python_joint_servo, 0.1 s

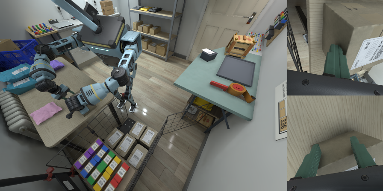R joints 123 19 -109 70 115 -87 152, 542 -122 838, -34 3 -94, -90 27 33, 54. L joints 113 16 -94 54 -61 84 -170, 583 73 840, -34 -38 -86, -32 -81 49, 0. Torso joints 374. Base. Camera 811 651 1490, -59 -25 -77, -37 93 -2
right.servo_j([2.139, 0.329, -1.902, 1.215, 2.010, -1.510, 2.657])
right.gripper.move(0.054)
left.servo_j([1.969, 0.286, -1.635, 0.946, -1.069, 1.473, -2.964])
left.gripper.move(0.000)
torso.move(0.374)
base.move(0.000, 0.000, 0.000)

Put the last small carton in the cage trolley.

right.servo_j([2.153, 0.318, -1.886, 1.219, 2.021, -1.525, 2.649])
left.servo_j([1.980, 0.283, -1.619, 0.965, -1.051, 1.474, -2.950])
